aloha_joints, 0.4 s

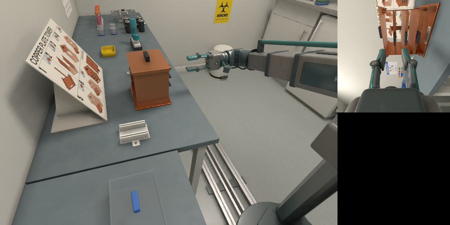R joints 88 72 88 83 91 -88 -18, 299 -600 127, 100 1 0, 0 0 -100, 36. Torso joints 629. Base. Camera 583 58 480, -21 -72 -66, -96 28 0
[1.536, 1.261, 0.088, 0.083, 1.581, -1.544, -0.310, 0.37, 0.629, 0.000, 0.000, 0.000]

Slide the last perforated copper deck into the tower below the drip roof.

[1.552, 1.261, 0.088, 0.083, 1.575, -1.562, -0.309, 0.37, 0.629, 0.000, 0.000, 0.000]
